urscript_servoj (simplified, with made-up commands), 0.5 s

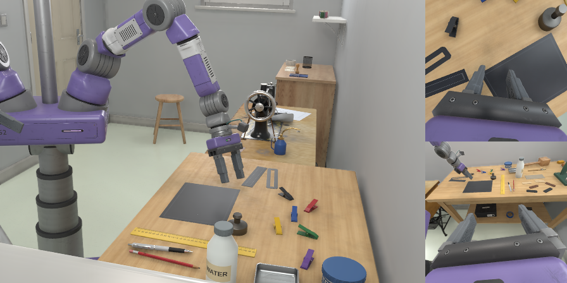R joints 6 30 -8 138 92 50 1, 384 -39 1057, 33 86 -40, 94 -31 10, 94. L joints 28 42 -36 105 100 21 61, 366 561 896, 40 20 -90, 44 -90 -1, 48. Torso joints 311. Camera 1486 264 1389, -93 19 -32, 19 98 4
right: servoj([0.1088, 0.5249, -0.1412, 2.4039, 1.6074, 0.8772, 0.0245])
right: rq_move(0)
left: servoj([0.4915, 0.7274, -0.6272, 1.8375, 1.7401, 0.3675, 1.0656])
left: rq_move(125)
set_torso([0.311])

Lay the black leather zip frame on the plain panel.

right: servoj([0.1089, 0.5278, -0.1409, 2.4038, 1.6102, 0.8770, 0.0208])
left: servoj([0.7211, 0.8324, -0.6967, 1.5060, 1.2795, 0.7486, 1.1279])
left: rq_move(127)
set_torso([0.312])
